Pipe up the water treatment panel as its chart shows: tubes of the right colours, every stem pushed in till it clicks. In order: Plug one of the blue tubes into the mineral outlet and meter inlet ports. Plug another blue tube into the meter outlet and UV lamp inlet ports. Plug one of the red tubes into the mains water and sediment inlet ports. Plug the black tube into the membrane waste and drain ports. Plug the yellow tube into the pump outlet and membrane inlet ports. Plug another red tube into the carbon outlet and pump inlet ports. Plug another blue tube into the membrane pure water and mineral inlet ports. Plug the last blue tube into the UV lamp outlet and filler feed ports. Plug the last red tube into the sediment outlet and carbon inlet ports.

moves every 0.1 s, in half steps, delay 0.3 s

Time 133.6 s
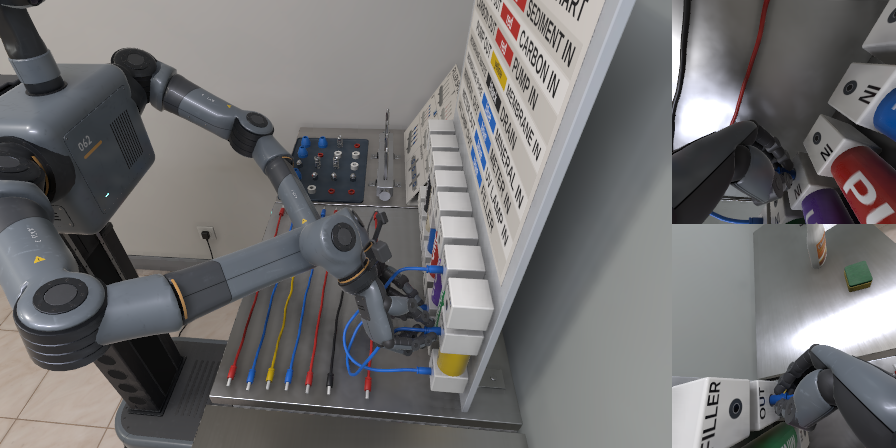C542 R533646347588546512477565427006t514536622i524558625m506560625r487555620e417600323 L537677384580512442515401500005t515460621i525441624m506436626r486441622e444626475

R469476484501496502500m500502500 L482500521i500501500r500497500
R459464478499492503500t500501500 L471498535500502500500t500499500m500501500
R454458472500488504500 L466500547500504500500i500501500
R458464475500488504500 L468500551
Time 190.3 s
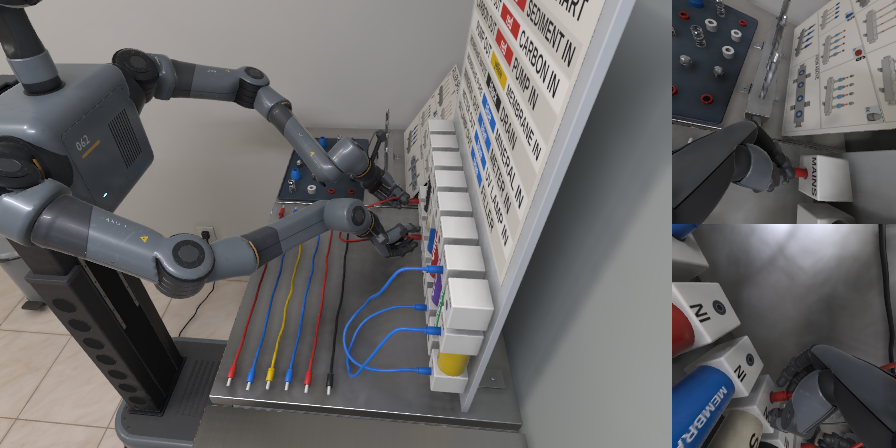C542 R543678435590514542485599500030t517524624i526570625m506570625r485570622e431630370 L542676471579549464508434425000t512453622i523455622m506444627r487453621e438617523

R500504500 Lt507482492i500503498m500509495r499494500
R498504501 L506500499t504505499i501488502m500494500r499488500
R502502499 L504500500t503518501i502478503m500490499r498481500
R503498496 L504500498t503519501i502481502m500488499
R500496496 L500498500t503520501i502483501m500487499r499488499
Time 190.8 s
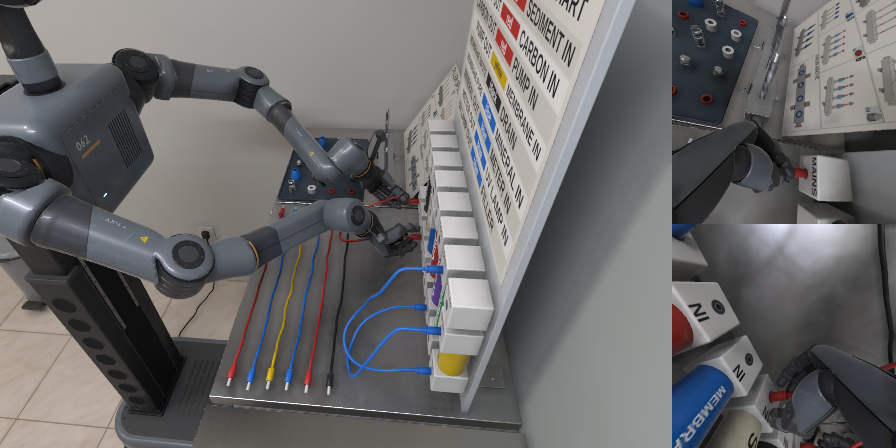C542 R542678435590514542485599500030t517524624i526570625m506570625r485570621e431630370 L542676471579549464507434425000t512453622i524453623m506443626r487449621e438617523

R494500497 L497498506t502510500i501486501m500490499r499491499
R482500491500498500500 L489494517i501486501m500493499
R469496480500496500500 L477484525500498504500i501489502
R460494462501494502500 L467466533501500506500t500500501i500500501m500502501r500502500
